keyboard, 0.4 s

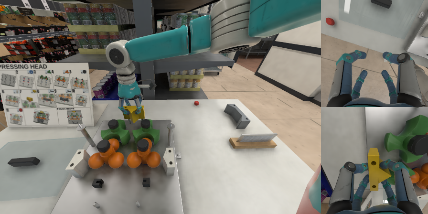R -116 286 351, 0 100 0, -69 0 -72, 33, tips 0 -21 121, 25 0 122, 0 25 122, -21 0 122. L -447 213 9, 0 100 1, 42 -1 91, 54, tips 0 33 123, 33 0 123, 0 -34 123, -33 0 123. Base. Head -30 38. Camera 1228, 0 62 79, 100 0 0

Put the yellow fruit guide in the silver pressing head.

R> d1 f6 w3 k1 x15 thumb 0 -2 2 index 3 0 3 middle 0 2 4 ring -3 1 3 L> x1
